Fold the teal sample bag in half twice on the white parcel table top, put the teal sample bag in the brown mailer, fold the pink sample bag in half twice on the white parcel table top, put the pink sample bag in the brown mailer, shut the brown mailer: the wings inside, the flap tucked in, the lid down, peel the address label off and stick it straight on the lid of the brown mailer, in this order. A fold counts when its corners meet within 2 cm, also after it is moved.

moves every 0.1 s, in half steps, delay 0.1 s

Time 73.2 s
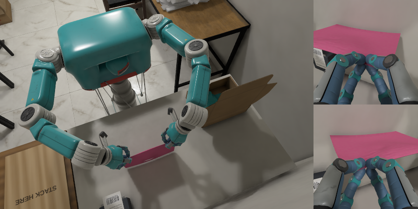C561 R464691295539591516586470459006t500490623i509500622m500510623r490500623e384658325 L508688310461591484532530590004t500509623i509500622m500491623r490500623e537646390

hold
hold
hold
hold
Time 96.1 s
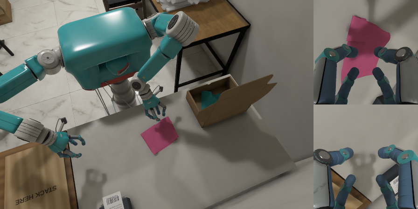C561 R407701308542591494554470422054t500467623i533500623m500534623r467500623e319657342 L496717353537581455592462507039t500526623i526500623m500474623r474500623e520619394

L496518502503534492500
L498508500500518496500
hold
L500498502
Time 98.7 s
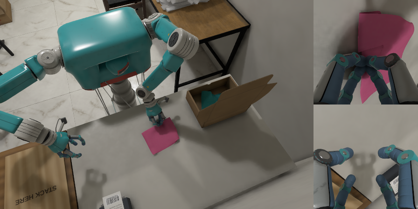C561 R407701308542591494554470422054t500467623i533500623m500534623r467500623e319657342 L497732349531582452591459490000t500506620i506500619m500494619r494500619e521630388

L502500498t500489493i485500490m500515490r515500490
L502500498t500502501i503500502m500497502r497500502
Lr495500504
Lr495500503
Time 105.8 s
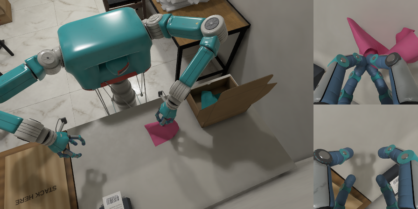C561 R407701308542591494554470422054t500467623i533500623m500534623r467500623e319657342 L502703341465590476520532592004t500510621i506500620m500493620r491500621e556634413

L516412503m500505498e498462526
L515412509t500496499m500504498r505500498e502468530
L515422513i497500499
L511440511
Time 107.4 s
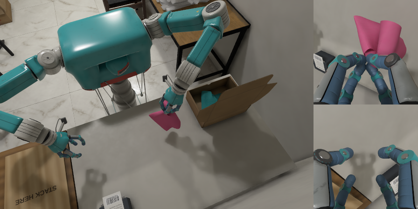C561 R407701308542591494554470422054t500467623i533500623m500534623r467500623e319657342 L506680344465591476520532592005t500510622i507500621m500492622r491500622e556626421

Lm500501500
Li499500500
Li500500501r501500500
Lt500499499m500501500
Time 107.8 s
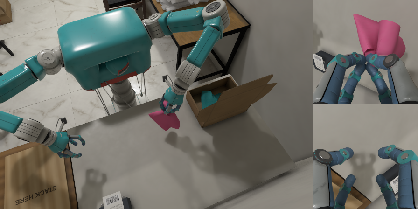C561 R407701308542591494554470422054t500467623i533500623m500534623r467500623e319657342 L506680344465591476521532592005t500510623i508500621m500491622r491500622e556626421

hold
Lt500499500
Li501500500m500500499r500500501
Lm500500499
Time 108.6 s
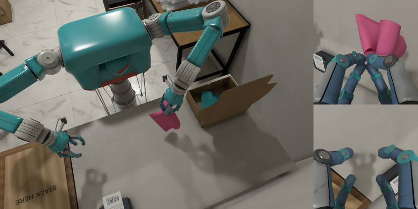C561 R407701308542591494554470422054t500467623i533500623m500534623r467500623e319657342 L506680344465591476521532592005t500510623i509500622m500491623r490500623e556626421

hold
hold
Li500500501
hold
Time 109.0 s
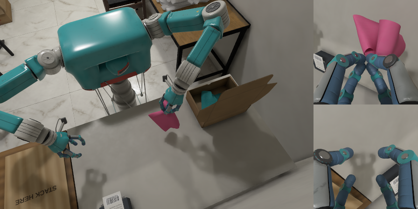C561 R407701308542591494554470422054t500467623i533500623m500534623r467500623e319657342 L506680344465591476520532592006t500510623i509500622m500491623r490500623e556626421

hold
L500496506i499500500
L504496522498500500500
L513498541496502500500m500501500
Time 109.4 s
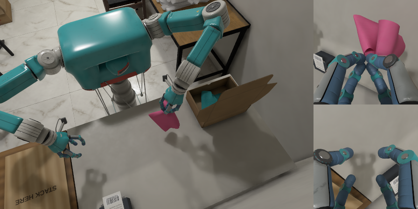C561 R407701308542591494554470422054t500467623i533500623m500534623r467500623e319657342 L507680346465591476521532592006t500510623i509500623m500491623r490500623e557626423

L521500566496506498500
L527500586496506498500e532500583
L529500595494506498500e531502595
L529500595494508498500
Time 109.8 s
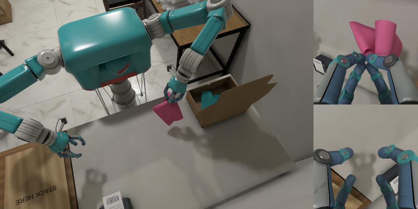C561 R407701308542591494554470422054t500467623i533500623m500534623r467500623e319657342 L511681360466590474524535590005t500510623i509500623m500491623r490500623e562626434

L529500595496508498500
L529500595496508498500
L529500593496508498500
L529500593496508498500
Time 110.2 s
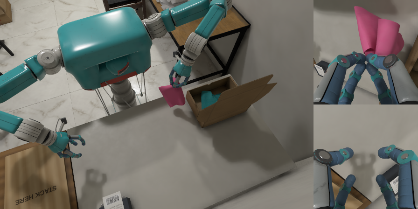C561 R407701308542591495554470422054t500467623i533500623m500534623r467500623e319657342 L518682381466590472530539587005t500510623i509500623m500491623r490500623e568630457

L531502591496506498500
L533506587496506498500
L542514574498506498500
L552524558502504500500
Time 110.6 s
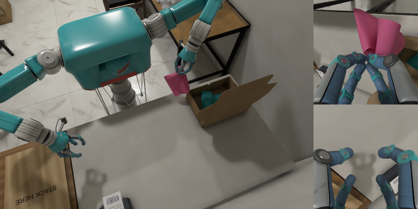C561 R407701308542591494554470422054t500467623i533500623m500534623r467500623e319657342 L525683400466589471535541584005t500510623i509500623m500491623r490500623e566639481

L563534541506502502500e484530549
L570540528508500503500
L569538512508500503500
L564536499508500503500
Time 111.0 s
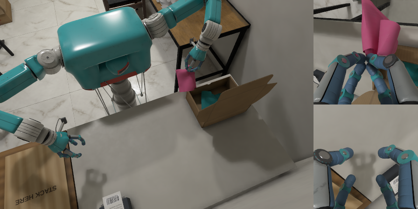C561 R407701308542591494554470422054t500467623i533500623m500534623r467500623e319657342 L539692408464590474535538585005t500510623i509500623m500491623r490500623e563645493

R500498500 L559528487508500501500
L552522478508500501500
L549518470506500502500
L549516466506500502500
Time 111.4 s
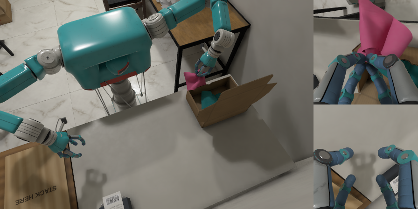C561 R407701308542591494554470422054t500467623i533500623m500534623r467500623e319657342 L553699404462590480535534588005t500510623i509500623m500491623r490500623e566642485

L547514466506500500500
L545514463504500500500
L543512461504500500500
L543514461504500500500
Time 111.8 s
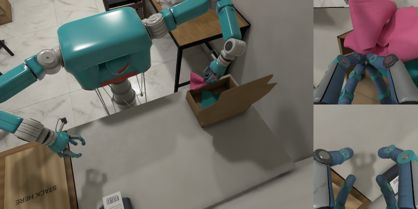C561 R407701308542591494554470422054t500467623i533500623m500534623r467500623e319657342 L563702397461591483534531589005t500510623i509500623m500491623r490500623e568640476

L541516461
L541520461
L539520461500500498500
L539522463502500496500e504504444
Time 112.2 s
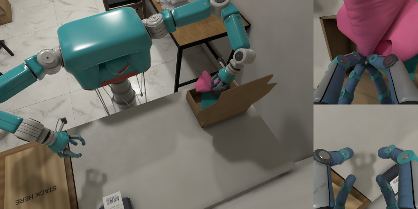C561 R407701308542591494554470422054t500467623i533500623m500534623r467500623e319657342 L573707387461591485535529589005t500510623i509500623m500491623r490500623e571640461

L537526465e502506446
L535530465500498496500e502510446
L533536468500498496500e502516448
L530540470500500496500e500518448
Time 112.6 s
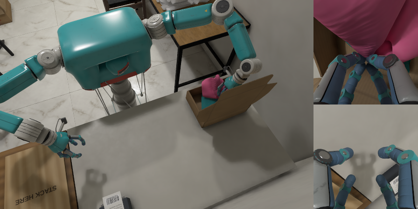C561 R407701308542591494554470422054t500467623i533500623m500534623r467500623e319657342 L580713379463592486535528590005t500510623i509500623m500491623r490500623e572642451

L524544476500500494500e502522454
L518546479500500494500
L513538487
L509528491500500498500
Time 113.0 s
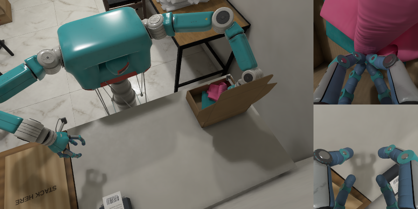C561 R407701308542591494554470422054t500467623i533500623m500534623r467500623e319657342 L586724374466593487536526590005t500510623i509500623m500491623r490500623e572648440

L504512494
L500502500
hold
hold
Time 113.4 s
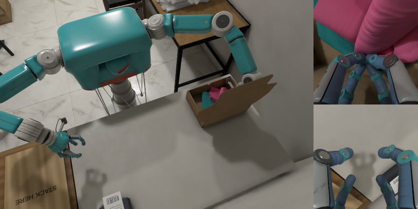C561 R407701308542591494554470422054t500467623i533500623m500534623r467500623e319657341 L586726373466593487536525590005t500510623i509500623m500491623r490500623e572649438

hold
L496484506
L493470509
L487454513500500502500
L483444517
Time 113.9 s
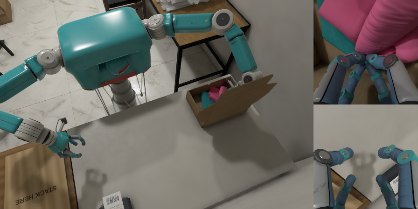C561 R407701308542591494554470422054t500467623i533500623m500534623r467500623e319657341 L586723374467593487536525590005t500510623i509500623m500491623r490500623e572648440

L478440520500500502500
L472438522498500504500
L466438523498500504500e495472542
L460438523498500504500
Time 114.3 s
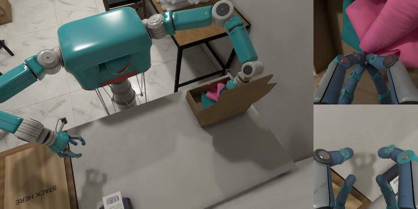C561 R407701308542591494554470422054t500467623i533500623m500534623r467500623e319657341 L581711378465592486535527590005t500510623i509500623m500491623r490500623e572642449

L458438525500500504500
L458438525500500504500
L454440522500500504500
L450444518
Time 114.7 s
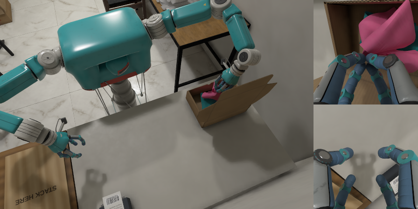C561 R407701308542591494554470422054t500467623i533500623m500534623r467500623e319657341 L572698383462591485534529589005t500510623i509500623m500491623r490500623e570638459

L447446514500500502500
L447448510
L457458507
L470470504
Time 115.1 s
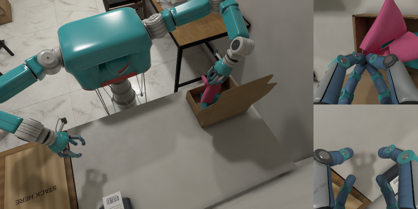C561 R407701308542591494554470422054t500467623i533500623m500534623r467500623e319657341 L559685386461591485534529589005t500510623i509500623m500491623r490500623e569635465

L484484503
L494494502
hold
hold
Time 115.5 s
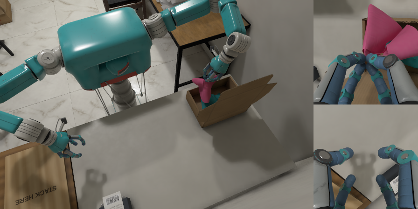C561 R407701308542591494554470422054t500467623i533500623m500534623r467500623e319657341 L556683386461591485534529589005t500510623i509500623m500491623r490500623e569635466

hold
hold
hold
hold
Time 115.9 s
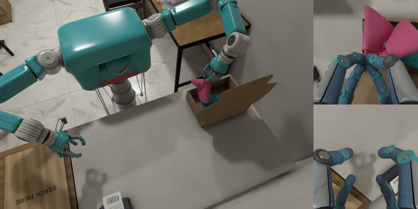C561 R407701308542591494554470422054t500467623i533500623m500534623r467500623e319657341 L556683386460591485534529589005t500510623i509500623m500491623r490500623e569635466

hold
hold
hold
hold
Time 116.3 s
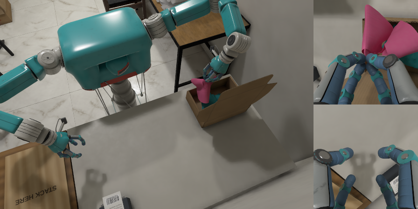C561 R407701308542591494554470422054t500467623i533500623m500534623r467500623e319657341 L556683386460591485534529589005t500510623i509500623m500491623r490500623e569635466

hold
hold
hold
hold
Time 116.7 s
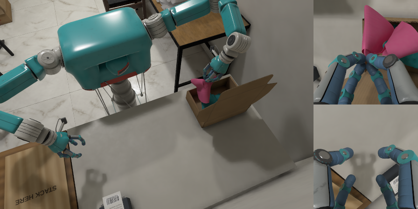C561 R407701308542591494554470422054t500467623i533500623m500534623r467500623e319657341 L556683386460591485534529589005t500510623i509500623m500491623r490500623e569635466

hold
hold
hold
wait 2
L492480497
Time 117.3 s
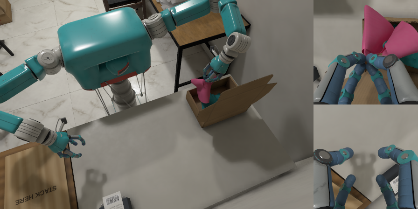C561 R407701308542591494554470422054t500467623i533500623m500534623r467500623e319657341 L556683386460591485534529589005t500510623i509500623m500491623r490500623e569635466

L485460493
L473444486e493478485
L462440477
L449454462498498500500
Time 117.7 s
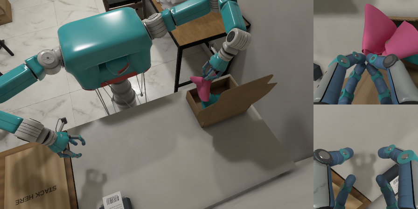C561 R407701308542591494554470422054t500467623i533500623m500534623r467500623e319657341 L552674384460591485534530589005t500510623i509500623m500491623r490500623e568631462

L440478449
L432490442500498500500
L431498440
L431500440500498500500e483476434
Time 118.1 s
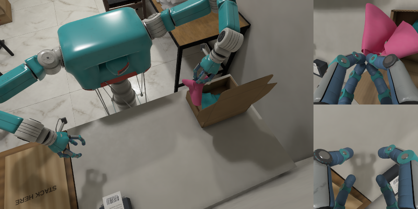C561 R407701308542591494554470422054t500467623i533500623m500534623r467500623e319657341 L538669372461591485533530590005t500510623i509500623m500491623r490500623e566627450

L432504440e479476434
L431506440e475480434
L430510442
L430514444498498500500
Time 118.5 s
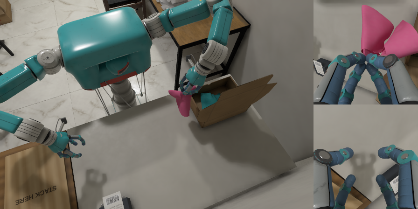C561 R407701308542591494554470422054t500467623i533500623m500534623r467500623e319657341 L525671360461591485532529590005t500510623i509500623m500491623r490500623e562623438

L430518444
L430520444e465496431
L430522444e459496433
L430524446e457502432
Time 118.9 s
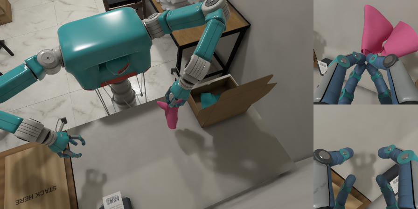C561 R407701308542591494554470422054t500467623i533500623m500534623r467500623e319657342 L507676345461591484532529590005t500510623i509500623m500491623r490500623e552621419

L430524446e455508432
L430522444e451512434
L430522444e447514436
L430522444e443518437
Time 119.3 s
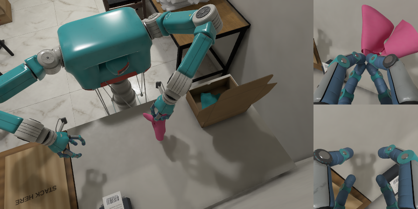C561 R407701308542591494554470422054t500467623i533500623m500534623r467500623e319657341 L492681333461591484532529590005t500510623i509500623m500491623r490500623e541624404

L434522449e442520443
L447518460
L462510471
L481504486
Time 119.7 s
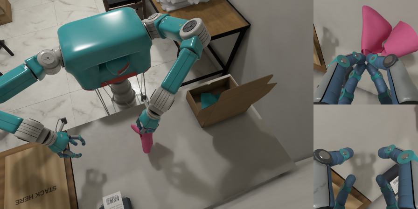C561 R407701308542591494554470422054t500467623i533500623m500534623r467500623e319657341 L480686323461591484532529590005t500510623i509500623m500491623r490500623e532627395

hold
hold
hold
hold
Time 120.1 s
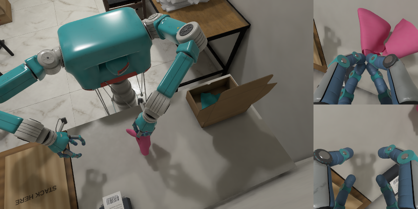C561 R407701308542591494554470422054t500467623i533500623m500534623r467500623e319657341 L478687321461591484531530590005t500510623i509500623m500491623r490500623e530628393

hold
hold
hold
hold
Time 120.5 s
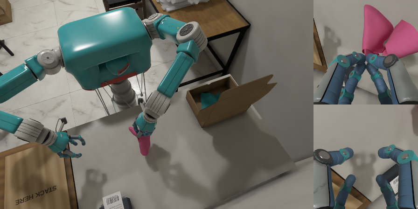C561 R407701308542591494554470422054t500467623i533500623m500534623r467500623e319657341 L478687321461591484531530590005t500510623i509500623m500491623r490500623e530628393

hold
hold
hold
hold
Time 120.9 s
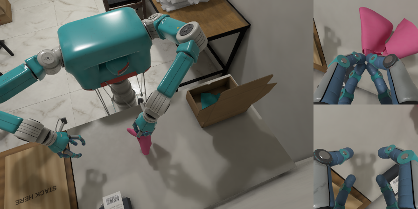C561 R407701308542591494554470422054t500467623i533500623m500534623r467500623e319657341 L478687321461591484531530590005t500510623i509500623m500491623r490500623e530628393

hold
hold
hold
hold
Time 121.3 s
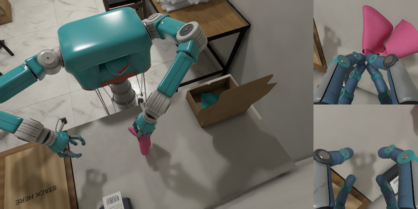C561 R407701308542591494554470422054t500467623i533500623m500534623r467500623e319657341 L478687321461591484531530590005t500510623i509500623m500491623r490500623e530628393

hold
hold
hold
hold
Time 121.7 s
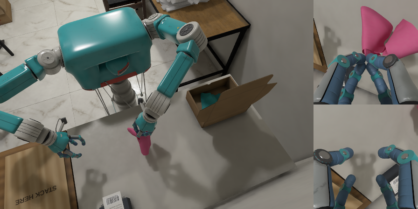C561 R407701308542591494554470422054t500467623i533500623m500534623r467500623e319657341 L478687321461591484531530590005t500510623i509500623m500491623r490500623e530628393

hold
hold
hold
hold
